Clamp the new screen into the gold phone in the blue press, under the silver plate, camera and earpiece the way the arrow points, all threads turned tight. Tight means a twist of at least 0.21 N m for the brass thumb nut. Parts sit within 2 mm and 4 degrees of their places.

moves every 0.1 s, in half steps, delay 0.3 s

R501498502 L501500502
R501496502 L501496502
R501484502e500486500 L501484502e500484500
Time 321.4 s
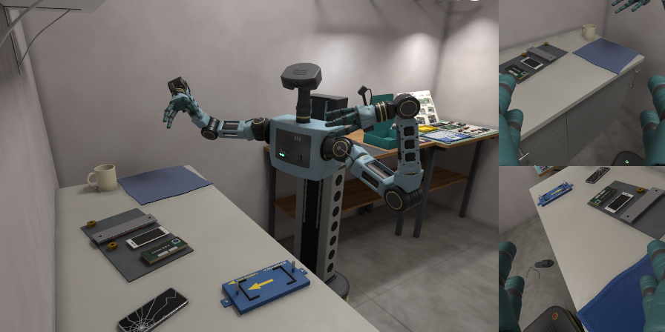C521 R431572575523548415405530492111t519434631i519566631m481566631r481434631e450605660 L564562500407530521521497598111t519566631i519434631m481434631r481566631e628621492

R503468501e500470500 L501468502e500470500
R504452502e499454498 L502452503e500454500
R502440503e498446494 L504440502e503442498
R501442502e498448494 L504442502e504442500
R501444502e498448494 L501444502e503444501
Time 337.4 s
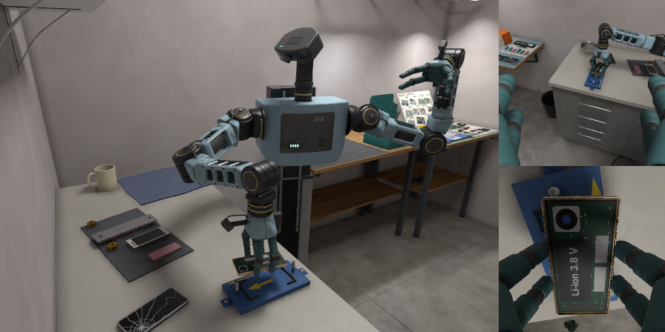C521 R509629413499600501458499591053t519465631i519534631m481534631r481465631e461585470 L633531499433530432428496570111t519566631i519434631m481434631r481566631e672590549

R496506502
hold
hold
hold
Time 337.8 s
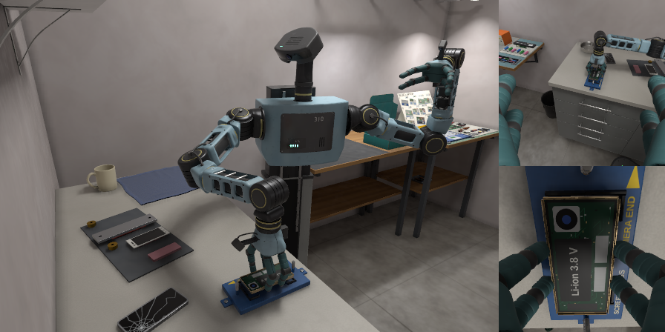C521 R511636412500600500451500587053t519465631i519534631m481534631r481465631e462587470 L632531499432530432429496570111t519566631i519434631m481434631r481566631e672590549

hold
hold
R497498503
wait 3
R499498504
R498498509498498499500
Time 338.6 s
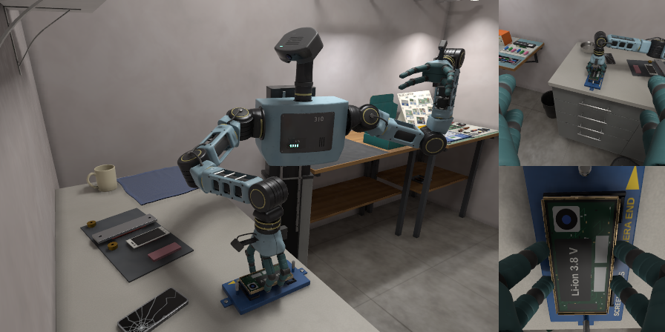C521 R510636412500600500452500588053t519465631i519534631m481534631r481465631e461587470 L632531499432530432429496570111t519566631i519434631m481434631r481566631e672590549

R500500510
R498504509
R499508504
R500512503
R499512502
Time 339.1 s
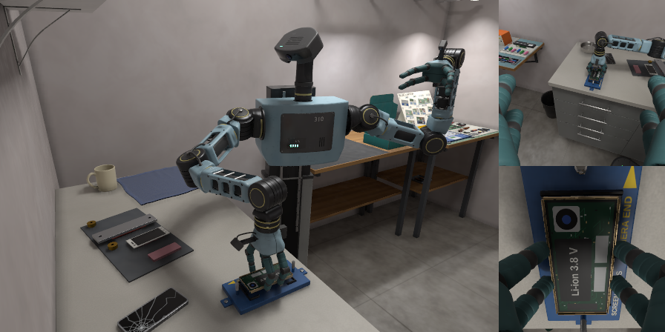C521 R510637413500600499451501587053t519465631i519534631m481534631r481465631e460587471 L632531499432530432429496570111t519566631i519434631m481434631r481566631e672590549

R499510502
R499506502
hold
hold
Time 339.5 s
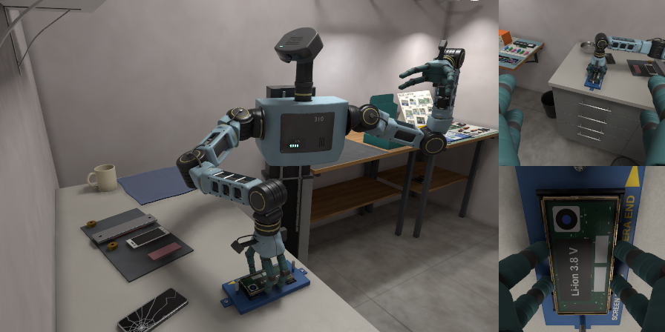C521 R510639413500600500451501587053t519465631i519534631m481534631r481465631e460588471 L633531499432530432429496570111t519566631i519434631m481434631r481566631e672590549

R499500502t500511499i500482497m500482497r500518497
Rt500504499i500494499m500494499r500506499
Rt500499500i500501500m500501500r500499500
R497500503500500500500t500497500i500503500m500503500r500497500
Rt500495500i500505500m500505500r500495500
Rt500493500i500508500m500508500r500493500
R499500502t500495500i500506500m500508500r500495500
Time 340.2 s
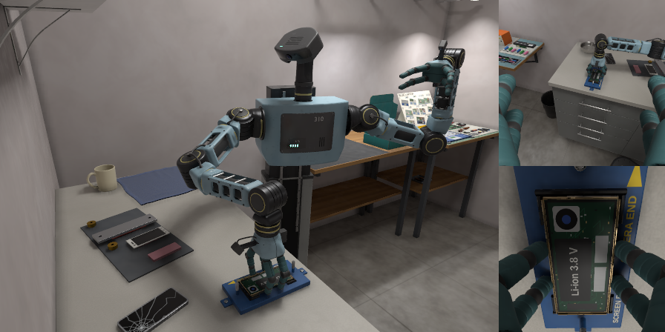C521 R510639413500600500451500587058t519463631i519537631m481537631r481463631e460588471 L633531499432530432429496570111t519566631i519434631m481434631r481566631e672590549

Rt500498500m500507500
Ri500501500m500503500
Rm500500501
Rm500498500
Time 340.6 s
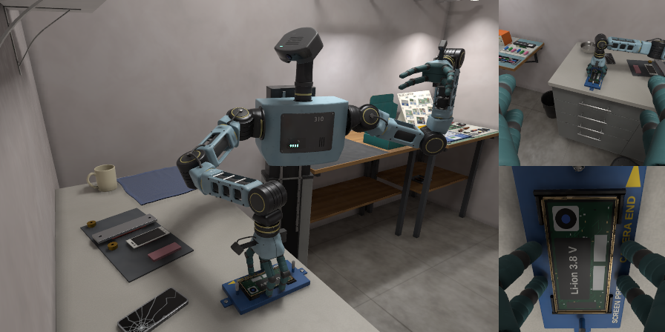C521 R510639413500600500451500587069t519457631i519543631m481544631r481457631e460588471 L632531499432530432429496570111t519566631i519434631m481434631r481566631e672590549

hold
Rm500498500
Rm500498500
R499496502t500501500i500498500r500502500
R497476503i500499500m500497500r500501500
R489450507499498502500m500498500
R468426517495496506500m500499500
R442418530491494511500
R413438542487494513500
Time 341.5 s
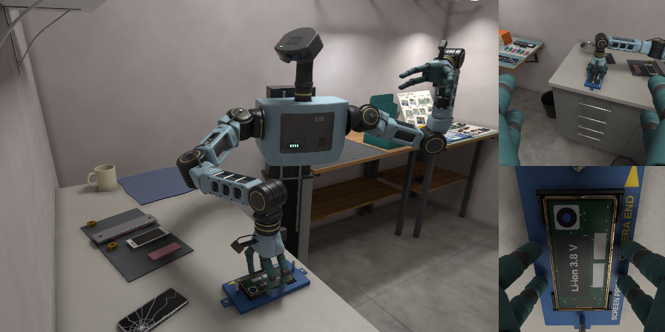C521 R510635413500600499451500587067t519458631i519542631m481542631r481458631e460587471 L633531499432530433429496570111t519566631i519434631m481434631r481566631e672590549

R391466553487492515500
R381488560487492515500
R377496562489492517500
R377498564489492517500
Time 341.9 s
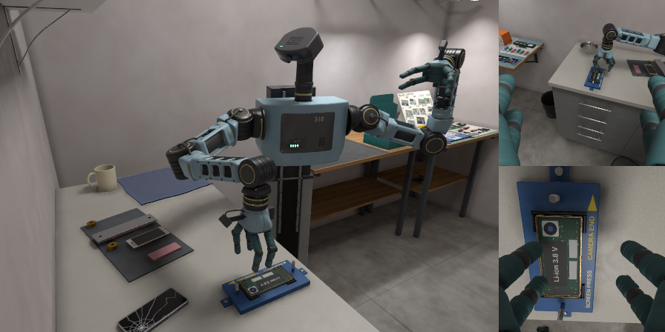C521 R497624419493599492447503585067t519458631i519542631m481542631r481458631e448582478 L633531499432530433429496570111t519566631i519434631m481434631r481566631e672590549

R378500566489492517500
R380500567489492517500
R380500567489492517500
R380500570490492518500
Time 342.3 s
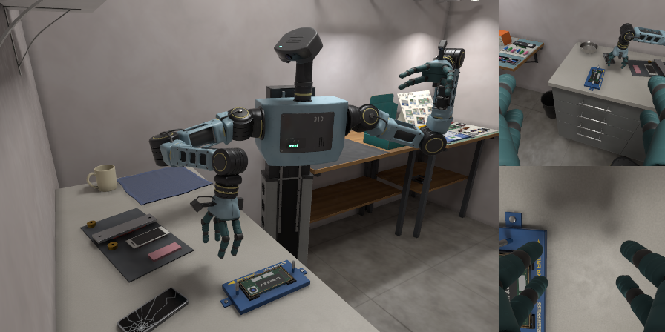C521 R475624430484597483442505582067t519458631i519542631m481542631r481458631e432577495 L632531499432530433429496570111t519566631i519434631m481434631r481566631e672590549

R382500571490492518500
R383500572489492520500
R385500571489492520500e498430628
R385500574489492520500e513436622
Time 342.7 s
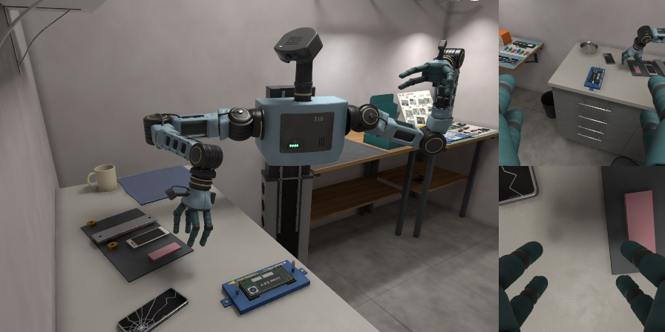C521 R451624443474593474437504578067t519458631i519542631m481542631r481458631e423565517 L632531499432530433429496570111t519566631i519434631m481434631r481566631e672590549

R388502573489492517500e524442618
R393516573489494517500e530450602
R404532566489494517500
R432548548493496515500
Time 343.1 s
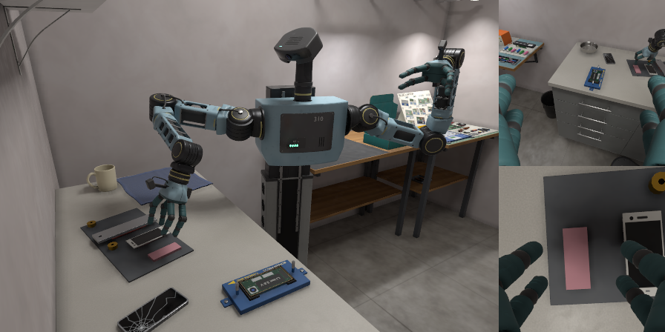C521 R431625455465587466433502574067t519458631i519542631m481542631r481458631e425553539 L632531499432530433429496570111t519566631i519434631m481434631r481566631e672590549

R461554528
R484540513499498504500
hold
R499504502
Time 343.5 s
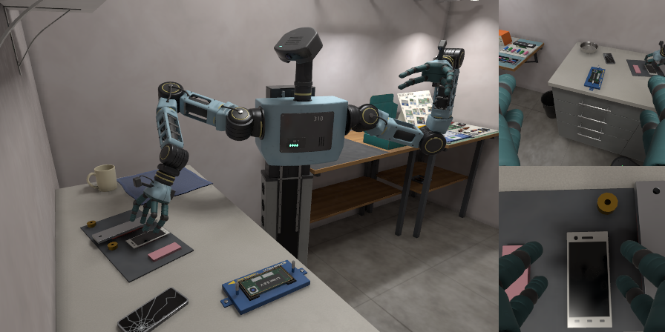C521 R420631463460583461431501573067t519458631i519542631m481542631r481458631e428548549 L632531500432530432429496570111t519566631i519434631m481434631r481566631e672590549

hold
hold
hold
hold
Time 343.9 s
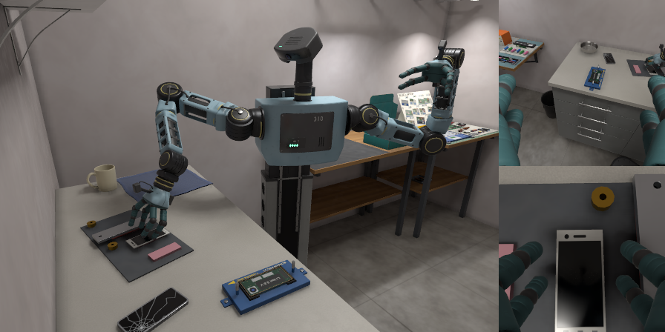C521 R419634463460583461431500572067t519458631i519542631m481542631r481458631e428549548 L632531499432530432429496570111t519566631i519434631m481434631r481566631e672590549

R500500500
R501500498
hold
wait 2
R502508501
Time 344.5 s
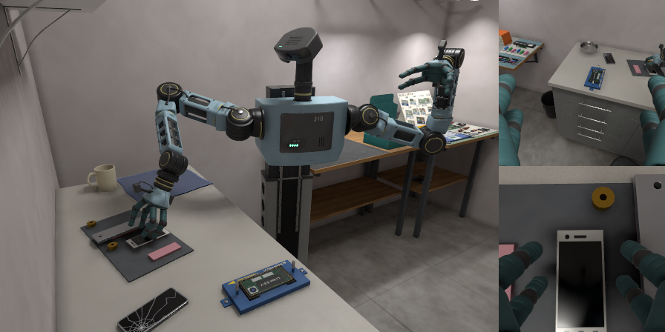C521 R419634463460583461431500572067t519458631i519542631m481542631r481458631e428549548 L632531499432530432429496570111t519566631i519434631m481434631r481566631e672590549

R503516500
R501522498
R500522500
R499516502
hold
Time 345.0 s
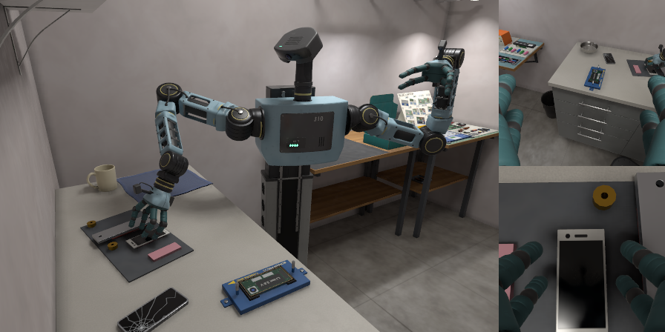C521 R419636462460583461431500572067t519458631i519542631m481542631r481458631e427550547 L632531499432530432429496570111t519566631i519434631m481434631r481566631e672590549

hold
hold
Rt500507500i500494500m500494500r500506500
Rt500502500i500497500m500497500r500503500
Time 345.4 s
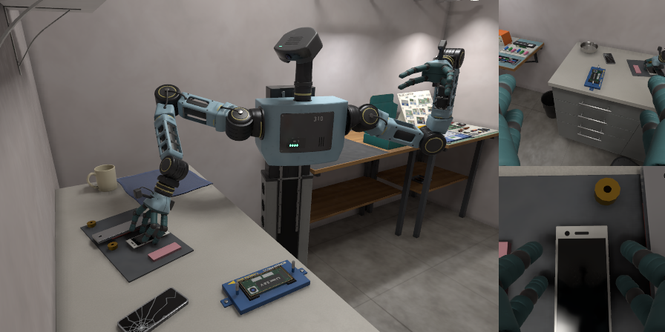C521 R419638462460583461431500572067t519458631i519542631m481542631r481458631e427551546 L632531499432530432429496570111t519566631i519434631m481434631r481566631e672590549

Rt500506500i500490500m500490500r500510500
Rt500505500i500495500m500495500r500505500
Ri500495500m500495500r500505500
Rt500505500i500496500m500499500r500500501
Rt500503500i500495500m500494500r500506500
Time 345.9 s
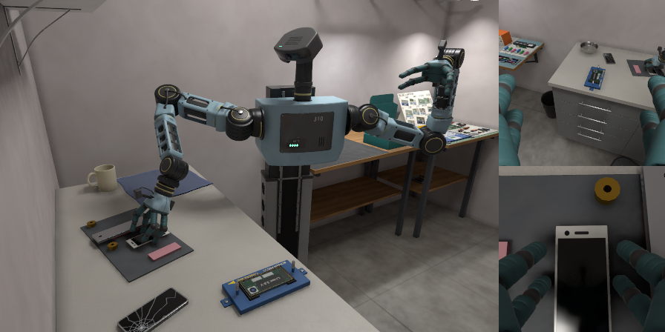C521 R419638462460583461431500572056t519463631i519536631m481535631r481464631e427551546 L632531499432530432429496570111t519566631i519434631m481434631r481566631e672590549

Rt500507499i500488498m500487498r500514498
Rt500511498i500482496m500479496r500521496
Rt500510498i500484496m500479495r500521495
R502496501t500496501i500507502m500497500r500504500
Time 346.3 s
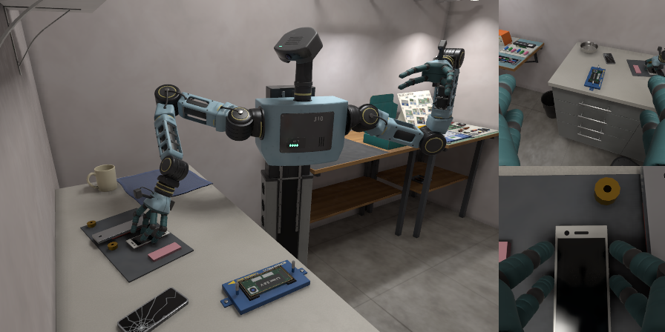C521 R419638462460583461431500572045t519469631i519530631m481533631r481466631e427551546 L632531499432530432429496570111t519566631i519434631m481434631r481566631e672590549

R503476500i500513503m500496500
R507450495r500505500
R526428478500504500500m500494499r500506499
R550422458500506500500m500493499r500507499
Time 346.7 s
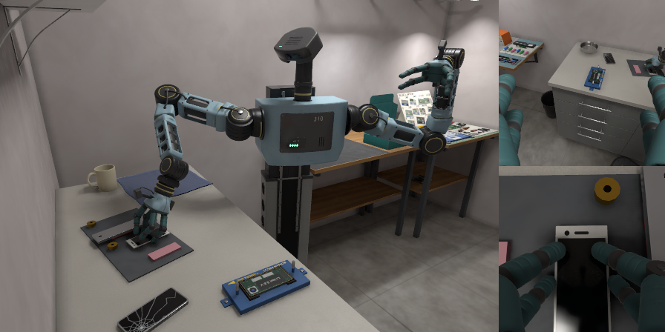C521 R419638462460583461431500572030t519475630i519521630m481534631r481466631e427550546 L632531499432530432429496570111t519566631i519434631m481434631r481566631e672590549

R575442437500508500500r500508499
R592470423500508500500m500492499
R603490416498508499500m500491499r500509498
R607498417498508499500
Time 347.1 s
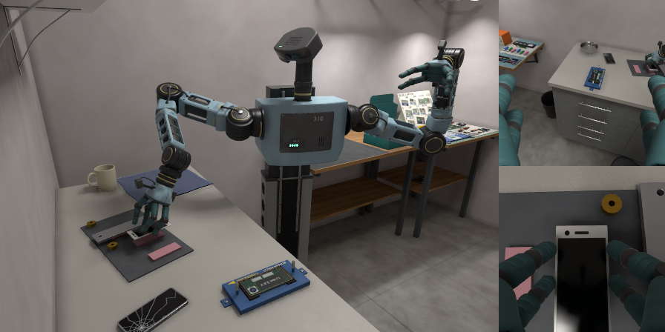C521 R425626458459583462433500574043t519470631i519530631m481534631r481466632e426550543 L632531500432530432429497570111t519566631i519434631m481434631r481566631e672590549

R610498420498510499500m500490499r500510498
R614500425500510500500m500489498
R615500429500508500500r500511498
R617500433500508500500m500488498e557578365
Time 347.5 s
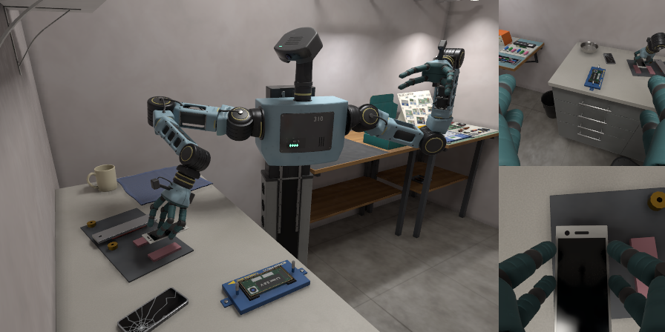C521 R443624443457583465436500577043t519470631i519530631m481534631r481467631e423563520 L632531499433530432429496570111t519566631i519434631m481434631r481566631e672590549

R620498436499508502500m500487498r500512498
R622498440499508502500
R624498444497508500500m500486498r500513498
R626498448498508499500e602518398
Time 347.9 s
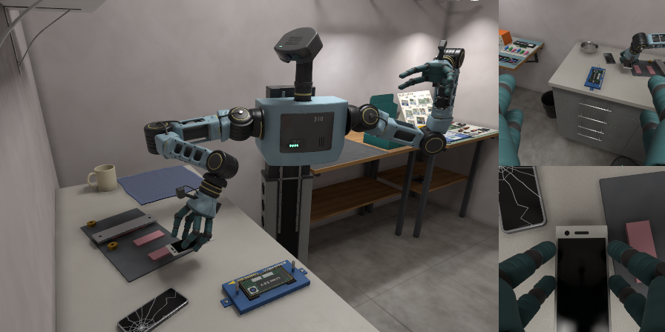C521 R465624429455583468442500581043t519470631i519530631m481533631r481467631e432578496 L632531499433530432428496570111t519566631i519434631m481434631r481566631e673590549

R626498451498508499500m500485497r500514498e606492406
R626500454498508499500r500515498e610472414
R620512459497506500500m500484497e609464427
R606526463497506500500m500484497r500516497e605466442
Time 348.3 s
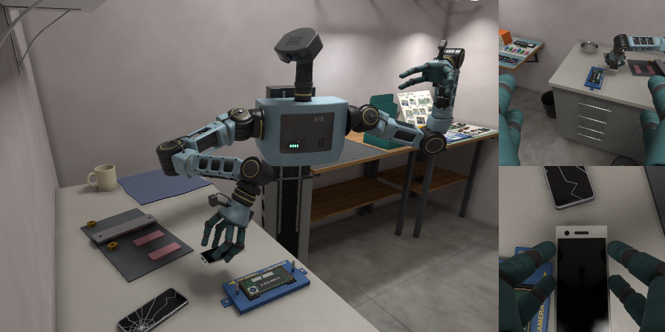C521 R485624420453583470446500584043t519470631i519530631m481533631r481467631e450583477 L632531499433530432428496570111t519566631i519434631m481434631r481566631e672590549

R570542475m500483497e572482466
R533552488r500517497
R508540499m500482497
R497522503m500482496r500518496
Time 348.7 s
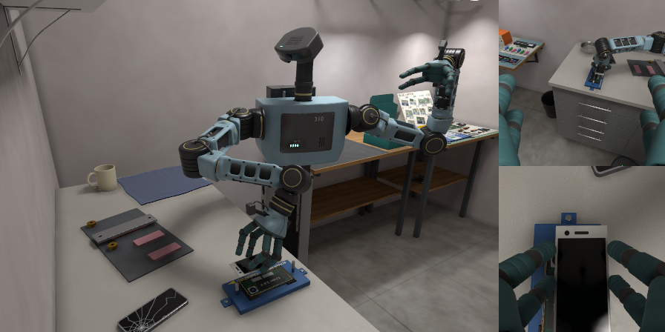C521 R507628412450582472451499587043t519470631i519530631m481533631r481467631e468578466 L633531499433530432428496570111t519566631i519434631m481434631r481566631e672590549

Rm500481496r500519496
hold
Rr500520496
Rm500480496
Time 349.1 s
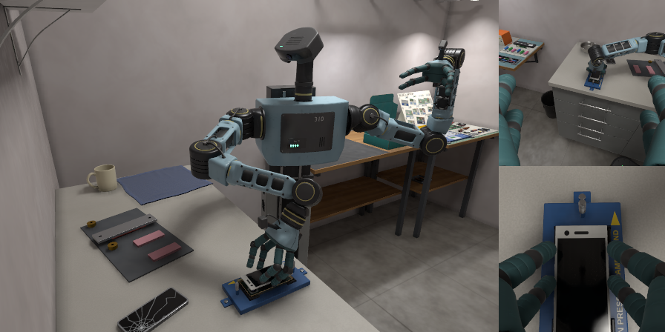C521 R508633411451583472450500587043t519470631i519530631m481533631r481467631e469579465 L632531499432530432429496570111t519566631i519434631m481434631r481566631e672590549

Rr500521495
Rm500479495
R496498502r500522495
Rm500478495
R497498503r500523495
R497500503
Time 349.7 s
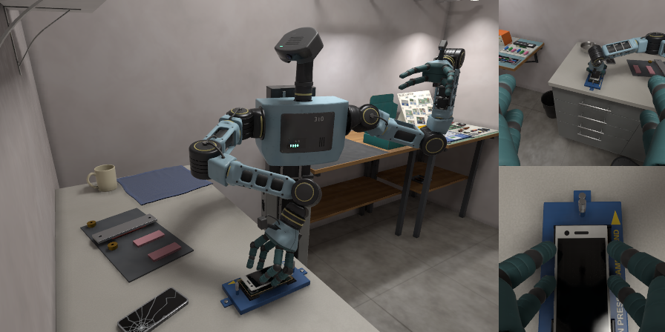C521 R508633411451583472450500587043t519470631i519530631m481533631r481467631e469579465 L633531499432530432429496570111t519566631i519434631m481434631r481566631e672590549

Rm500477494r500524494
hold
Rm500476494
R499500502r500525494
R497504500501500498500m500475493
R497508500r500526493
R496510502m500474493
R497510503r500527493
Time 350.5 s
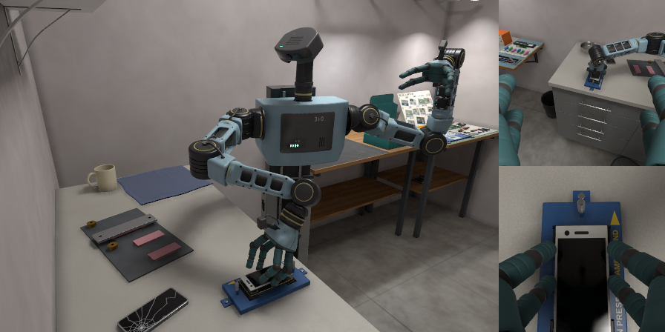C521 R508633411451583472450500587043t519470631i519530631m481533631r481467631e469579465 L633531499432530432429496570111t519566631i519434631m481434631r481566631e672590549

R497508503
R499506502m500473492r500527492
R499504502r500528492
Rm500472492
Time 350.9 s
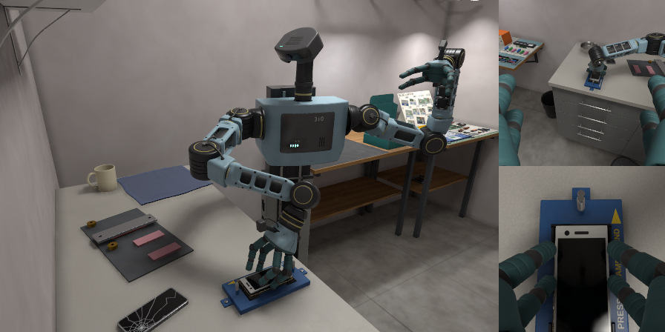C521 R508635411452583472450500587043t519470631i519530631m481532631r481467631e469580466 L633531499432530432429496570111t519566631i519434631m481434631r481566631e672590549

Rr500529492
Rr500529491
Rm500471491
Rt500488500i500508500m500508500r500492500
hold
Rt500491500i500508500m500508500r500492500
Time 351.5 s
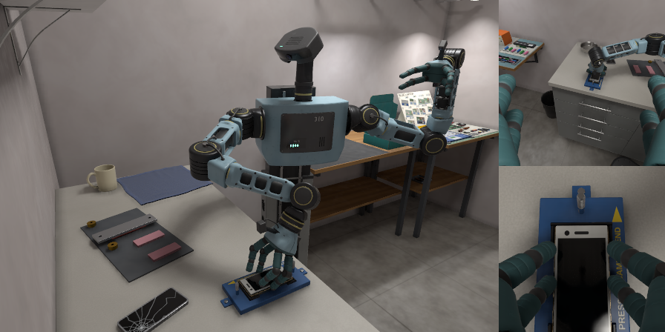C521 R508636411452583472450500587044t519470631i519530631m481532631r481467631e469580466 L633531499432530432429496570111t519566631i519434631m481434631r481566631e672590549

Ri500507500m500508500r500492500
Rm500504500r500496500
Ri500503500m500501500r500499500
hold
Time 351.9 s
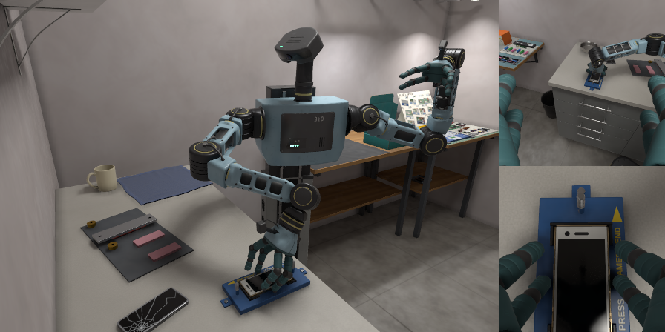C521 R508636411452583472450500587063t519459631i519539631m481540631r481459631e469580466 L633531499432530433429496570111t519566631i519434631m481434631r481566631e672590549

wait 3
R495476503t500502500i500497500m500497500r500503500
R488452505t500507499i500490499m500490499r500510499
R462436518500498500500t500503500i500496500m500497500r500503500
R432436532500496500500t500499500i500502500m500501500r500499500
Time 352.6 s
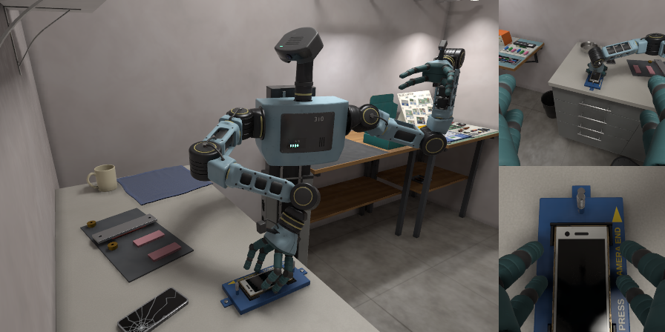C521 R508636411452583472450500587066t519459631i519541631m481542631r481458631e468580466 L633531499432530432429496570111t519566631i519434631m481434631r481566631e672590549

R403456545500494500500m500504500
R387476552500494500500
R380492557502494501500
R379498559502494501500
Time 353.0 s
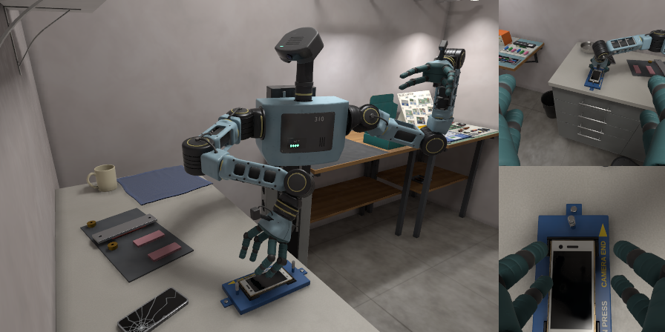C521 R500626415452583471449501586060t519461631i519537631m481538631r481462631e457575470 L633531499432530433429496570111t519566631i519434631m481434631r481566631e672590549

R378500560502492501500
R379500561
R381500563502494501500
R383500564502494501500
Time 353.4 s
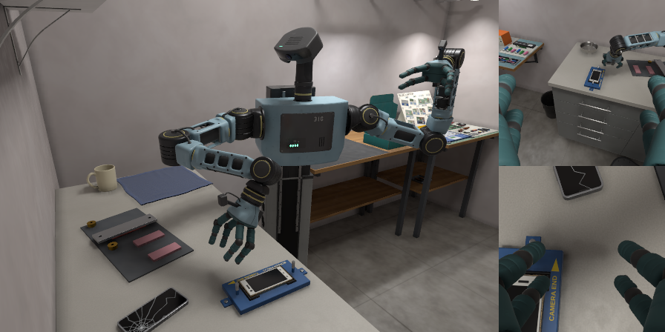C521 R477624425454583468444501583063t519460631i519540631m481540631r481460631e439573485 L632531499432530433429496570111t519566631i519434631m481434631r481566631e672590549

R383500567500492503500
R384500568499494502500
R386498569499494502500
R386498569500494500500e487478642
